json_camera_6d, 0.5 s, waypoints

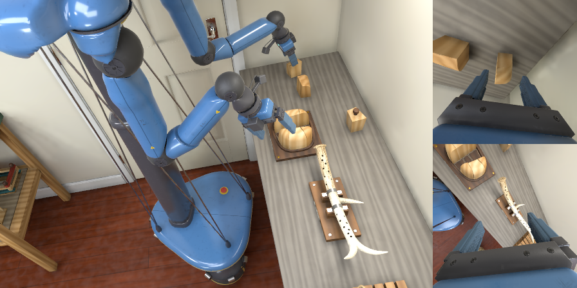R 172 -38 1028, 62 47 63, 75 -15 -64, 94. L 326 -381 1573, 43 46 78, -33 -72 61, 68. Base. Camera 1130, -17 -62 -77
{"right": {"position": [0.172, -0.038, 1.028], "rotation": [0.210, -0.870, 0.445, 0.754, -0.146, -0.641], "gripper": 0.094}, "left": {"position": [0.326, -0.381, 1.573], "rotation": [-0.842, 0.516, 0.155, -0.329, -0.721, 0.610], "gripper": 0.068}, "base": [0.000, 0.000, 0.000]}

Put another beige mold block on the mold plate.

{"right": {"position": [0.172, -0.038, 1.028], "rotation": [0.210, -0.871, 0.444, 0.755, -0.145, -0.640], "gripper": 0.094}, "left": {"position": [0.356, -0.351, 1.622], "rotation": [-0.843, 0.513, 0.161, -0.320, -0.719, 0.617], "gripper": 0.062}, "base": [0.000, 0.000, 0.000]}
